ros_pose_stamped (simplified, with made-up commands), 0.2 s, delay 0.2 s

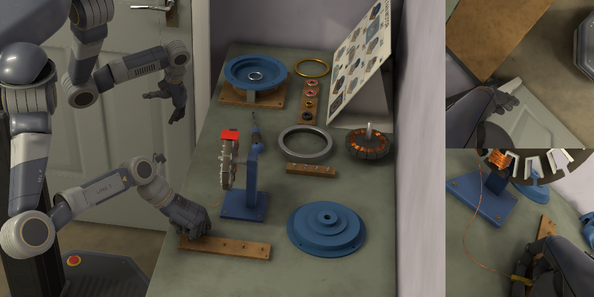R 421 -174 795, 5 -1 -100, 100 0 5, 0, tips 19 37 105, 22 52 107, 7 45 63, -11 43 56, -22 41 51. L 188 423 743, -71 19 -68, -69 1 73, 96, tips 15 12 123, 21 -106 124, 4 -106 125, -12 -107 122, -28 -104 102. Base. Camera 719 -1451 2082, -14 78 -61, 99 17 0
right_pose: {position: {x: 0.4213, y: -0.1742, z: 0.7948}, orientation: {x: 0.707, y: 0.706, z: 0.017, w: 0.020}}
right_gripper: {position: 0.0000}
right_thumb: {thumb_x: 0.0187, thumb_y: 0.0366, thumb_z: 0.1050}
right_index: {index_x: 0.0217, index_y: 0.0524, index_z: 0.1070}
right_middle: {middle_x: 0.0066, middle_y: 0.0446, middle_z: 0.0633}
right_ring: {ring_x: -0.0106, ring_y: 0.0429, ring_z: 0.0565}
right_little: {little_x: -0.0221, little_y: 0.0414, little_z: 0.0512}
left_pose: {position: {x: 0.1879, y: 0.4228, z: 0.7426}, orientation: {x: 0.619, y: -0.675, z: -0.338, w: 0.217}}
left_gripper: {position: 0.0960}
left_thumb: {thumb_x: 0.0151, thumb_y: 0.0120, thumb_z: 0.1231}
left_index: {index_x: 0.0211, index_y: -0.1057, index_z: 0.1242}
left_middle: {middle_x: 0.0040, middle_y: -0.1062, middle_z: 0.1253}
left_ring: {ring_x: -0.0125, ring_y: -0.1069, ring_z: 0.1215}
left_little: {little_x: -0.0281, little_y: -0.1044, little_z: 0.1022}
base: {forward: 0.0000, left: 0.0000, turn_left: 0.000}

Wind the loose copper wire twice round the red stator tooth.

right_pose: {position: {x: 0.4015, y: -0.1833, z: 0.8260}, orientation: {x: 0.689, y: 0.725, z: 0.003, w: 0.025}}
right_gripper: {position: 0.0002}
right_thumb: {thumb_x: 0.0189, thumb_y: 0.0420, thumb_z: 0.1032}
right_index: {index_x: 0.0198, index_y: 0.0467, index_z: 0.1048}
right_middle: {middle_x: 0.0066, middle_y: 0.0456, middle_z: 0.0623}
right_ring: {ring_x: -0.0108, ring_y: 0.0431, ring_z: 0.0563}
right_little: {little_x: -0.0216, little_y: 0.0411, little_z: 0.0510}
left_pose: {position: {x: 0.1881, y: 0.4227, z: 0.7426}, orientation: {x: 0.618, y: -0.675, z: -0.338, w: 0.218}}
base: {forward: 0.0000, left: 0.0001, turn_left: 0.000}
